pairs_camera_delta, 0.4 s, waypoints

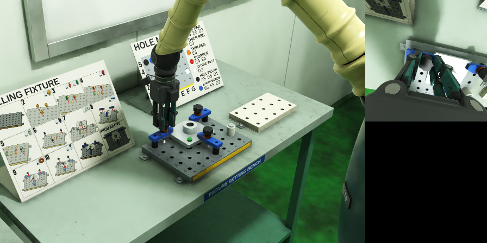R -60 0 1532, -4 85 52, 75 -32 57, 29. Camera 913, 3 -85 -53

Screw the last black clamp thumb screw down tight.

position x=+1 y=-1 z=+0 rotation rx=-1.4 ry=+40.8 rz=+24.7 grip=-29
